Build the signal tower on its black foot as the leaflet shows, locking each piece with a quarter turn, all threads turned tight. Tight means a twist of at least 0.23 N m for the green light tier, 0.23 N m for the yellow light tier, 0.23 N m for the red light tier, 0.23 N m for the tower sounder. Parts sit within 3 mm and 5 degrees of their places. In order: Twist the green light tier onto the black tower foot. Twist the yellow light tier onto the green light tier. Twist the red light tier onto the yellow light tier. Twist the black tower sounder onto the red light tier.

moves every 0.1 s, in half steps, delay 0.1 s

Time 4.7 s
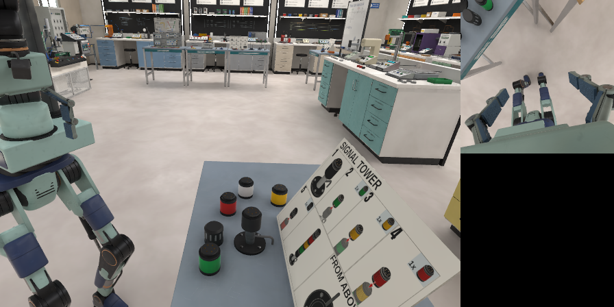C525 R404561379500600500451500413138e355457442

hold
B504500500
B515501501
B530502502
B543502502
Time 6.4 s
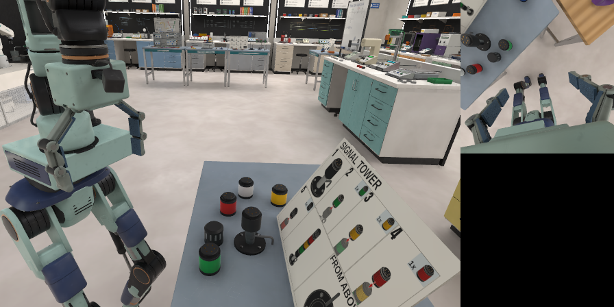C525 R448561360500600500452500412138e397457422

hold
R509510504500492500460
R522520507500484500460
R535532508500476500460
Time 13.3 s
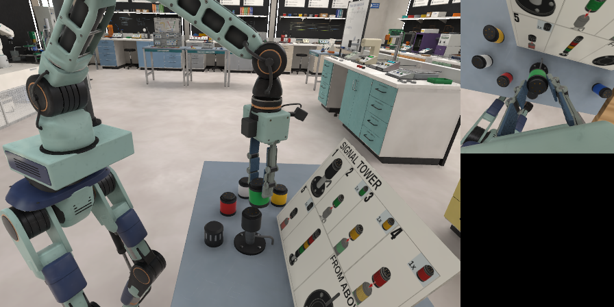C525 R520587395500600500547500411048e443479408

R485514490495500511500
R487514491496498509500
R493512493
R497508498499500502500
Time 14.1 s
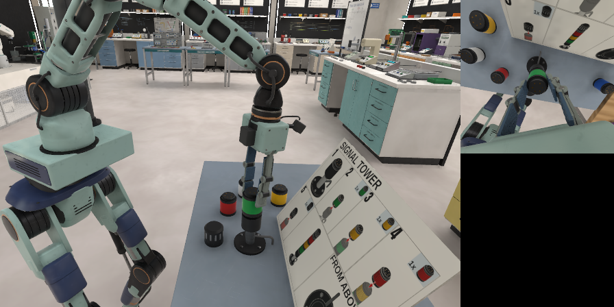C525 R517592393493600497546501411048e446481408

hold
hold
hold
R498502499498534499500
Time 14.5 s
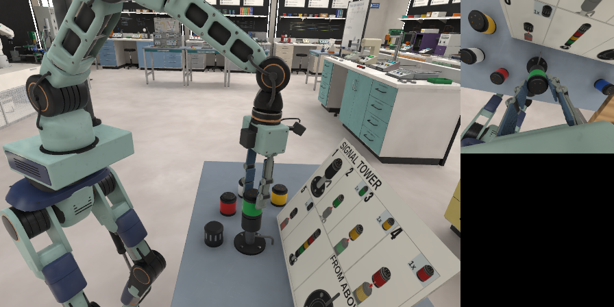C525 R517593392493600497546501411048e446482407

R499504497498568499500
R498504496500588500500
R498504496500600500500
R496504495499608502500
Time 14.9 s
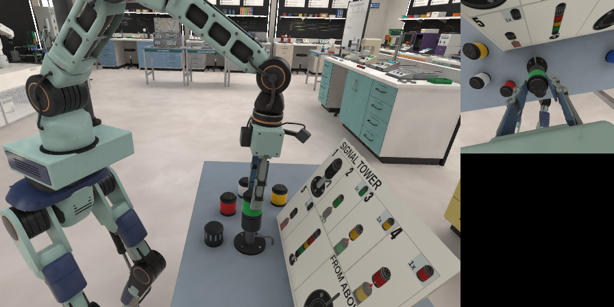C525 R517593392492600501496501400048e447482409

R496504495499606502500
R496504495500594500500
R495504497500582500500
R495502497500562500500
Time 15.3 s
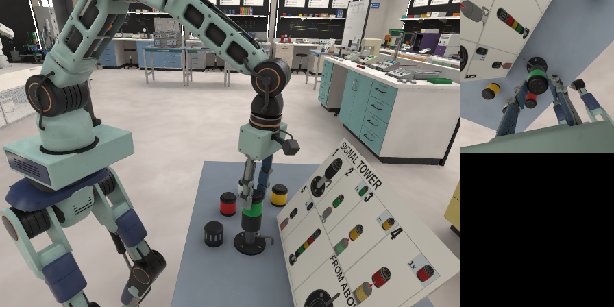C525 R517594391495600506430501429048e448482412

R495502497500544500500
R497502498500532500500
R497502498500524500500
R497502498500514500500
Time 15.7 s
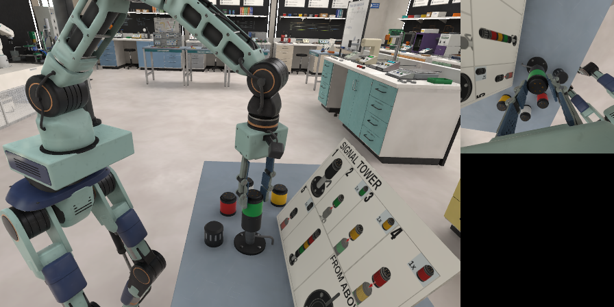C525 R517594391497600507412501453048e448481414

R497502498500510500500
R500500500500500500500
hold
hold
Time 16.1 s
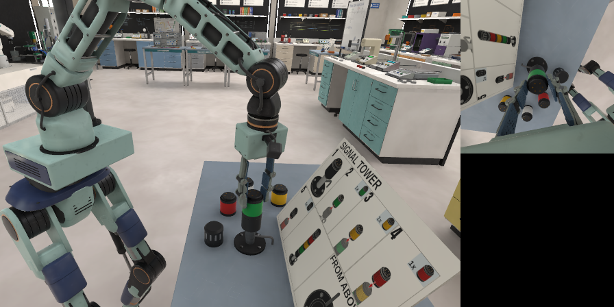C525 R517594391497600507411501454048e448481414

hold
hold
R500500500500500500528
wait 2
R500500500
hold
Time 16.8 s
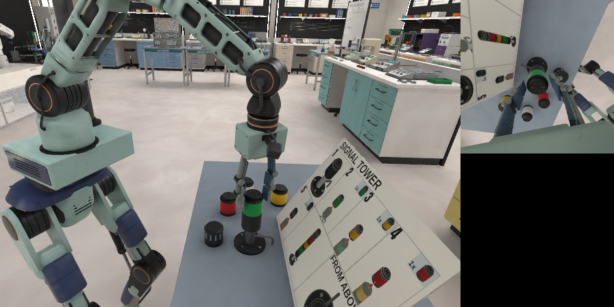C525 R517594391497600507411501454067e448481414

hold
R501490503500496500500
R503470507500488500500
R514454523498480499500
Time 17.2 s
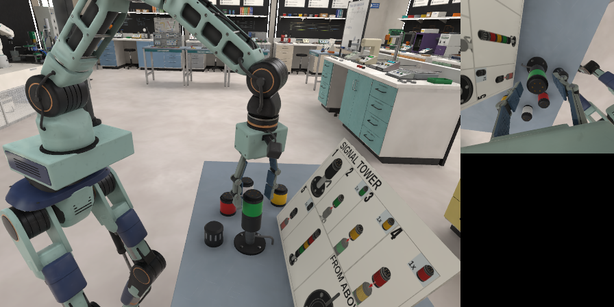C525 R517593391497600507412501453076e448481414

R530452553497472498500
R543468578497468498500
R549494591498466499500
R549516591498466499500
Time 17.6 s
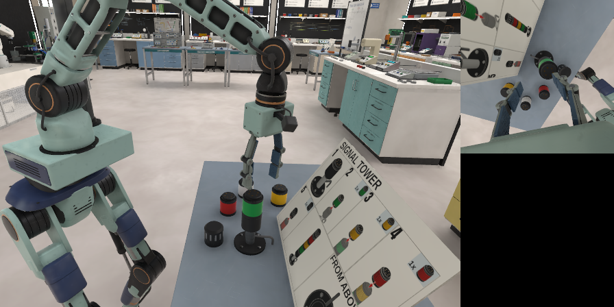C525 R523584402497600505422501437076e447479419

R550532592498466496500
R549540591498466496500
R546548584498464496500
R545554579498466496500
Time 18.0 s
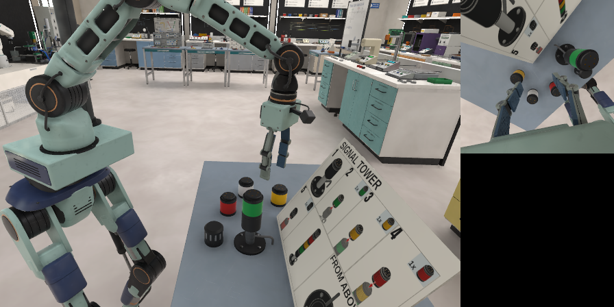C525 R533590421498600502441500419076e455485426

R538556570498470496500
R530554557499472497500
R520550539499478497500
R511536519499486497500
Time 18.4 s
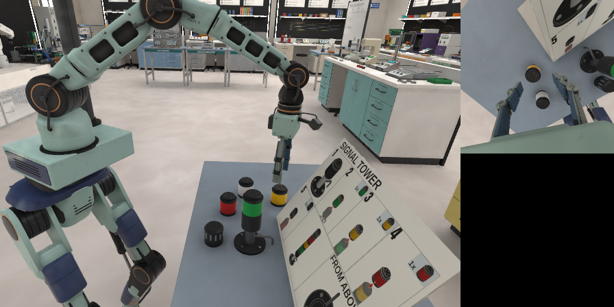C525 R542602437499600500463500407076e463495432

R505522508501492498500
R502510501
hold
hold
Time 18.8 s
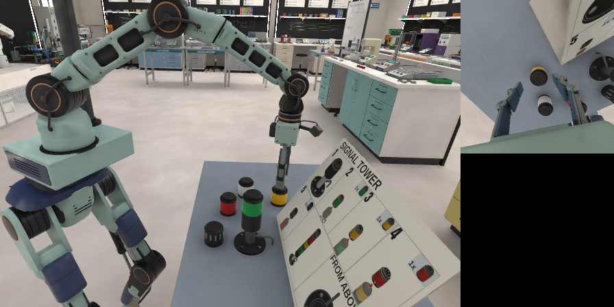C525 R543607439500600500469500405076e465499433

hold
R497524498
R493548496
R493564496
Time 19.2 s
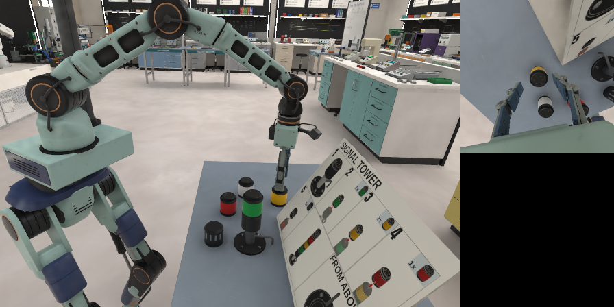C525 R543611439500600500469500405076e466499433

R497564498499500497490
R498554499
R500534500
R501516498
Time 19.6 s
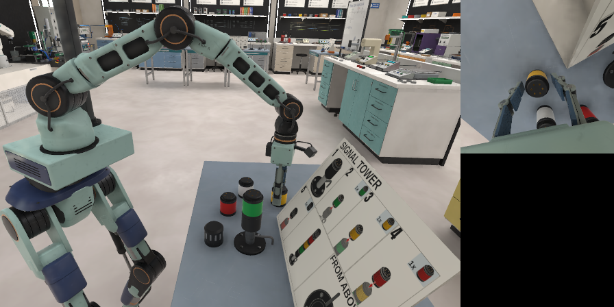C525 R542623439500600500469500405066e469505433

hold
R500500500
R500500500500500500472
R500500500
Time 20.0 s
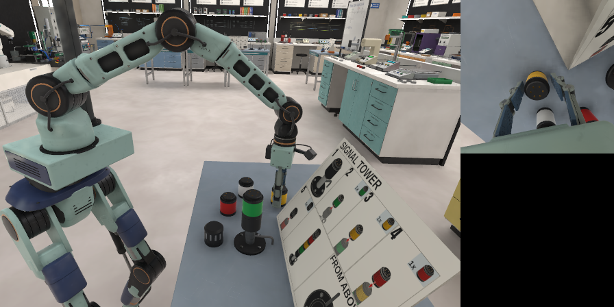C525 R542625439501600500469500405066e469506433

hold
hold
hold
hold
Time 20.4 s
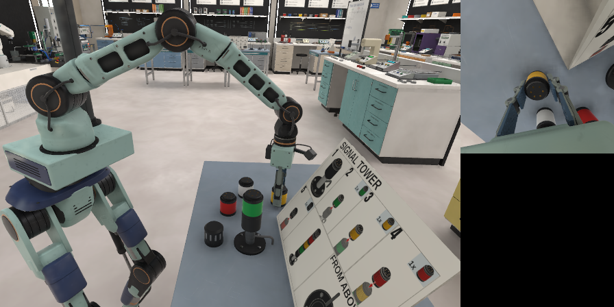C525 R542625439501600500469500405049e469506433

hold
hold
R499478497500494500500
R495452492500486500500
R489426481500478500500
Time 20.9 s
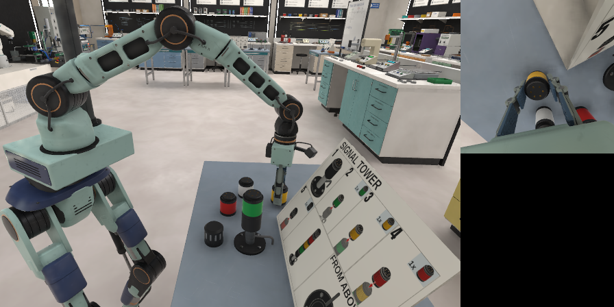C525 R542621438501600500472500404048e469505433

R485412469499474502500
R479406455499472502500
R475412450501470503500
R472416444501470503500
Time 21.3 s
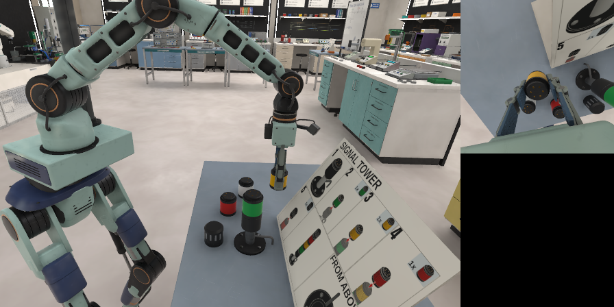C525 R538602431501600500492500400048e461493428

R471420438499470502500
R467424436500470500500
R467426433500472500500
R464430427499472502500
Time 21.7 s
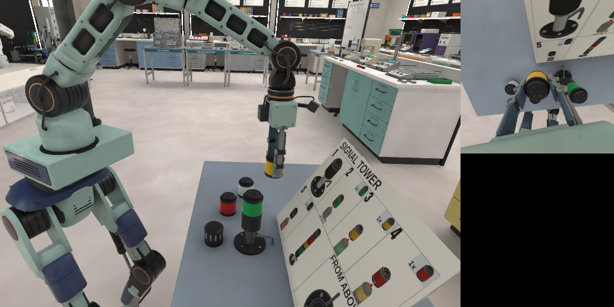C525 R531585417501600500516500401048e451482420

R462438426501472503500
R462448426501472503500
R466462431499474502500
R475486446500480500500
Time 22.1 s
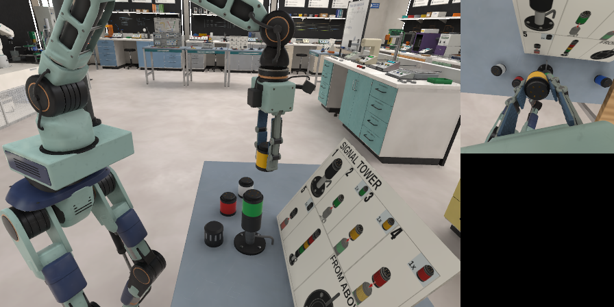C525 R523572401501600501536500407048e441476413

R482506462500486500500
R490512479499492502500
R495510492497496501500
R501506498
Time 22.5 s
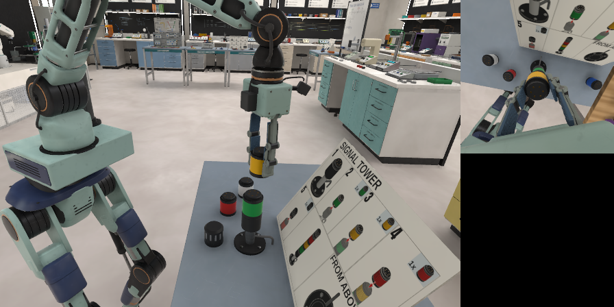C525 R519573394500600501545500411048e438474410

R500502500
hold
hold
R500500500
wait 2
R495512497
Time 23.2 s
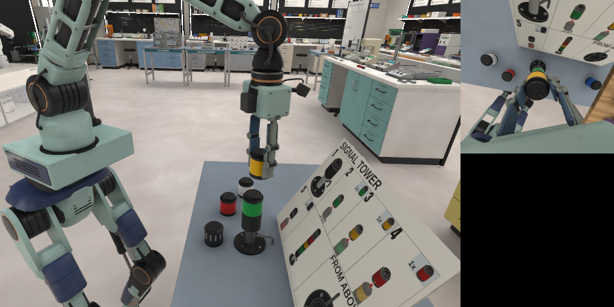C525 R519573394500600500545500411048e438474410

R488526492
R485536490
R485538493
R492536497
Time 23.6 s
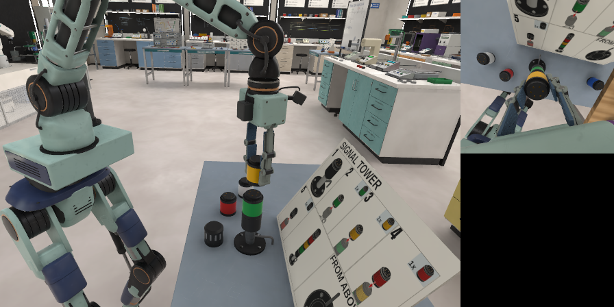C525 R517578392500600500545500411048e438475409

R498530499
R500522500
R500516500
R499512502
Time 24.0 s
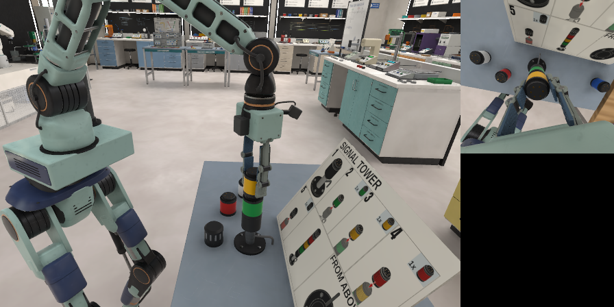C525 R516585392500600500545500411048e440476408

R500510500
hold
hold
R500506500500532500500
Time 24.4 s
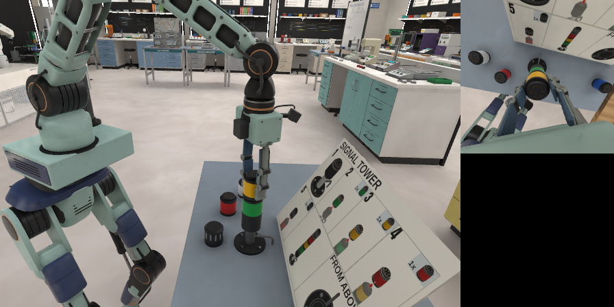C525 R516587392500600500545500411048e440477408

R500506500500568500500
R500506500500590500500
R500506500500600500500
R500506500500604500500
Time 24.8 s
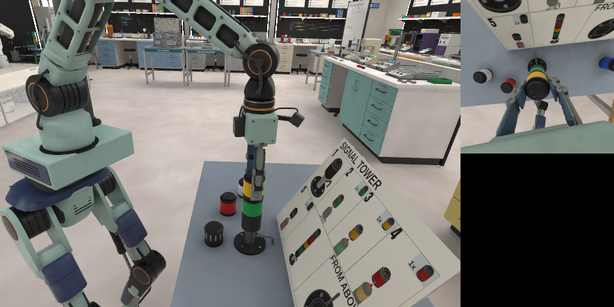C525 R516587392500600500504500400048e441476411

R500506500500602500500
R500506500501594498500
R500506500501582498500
R500506500500562500500
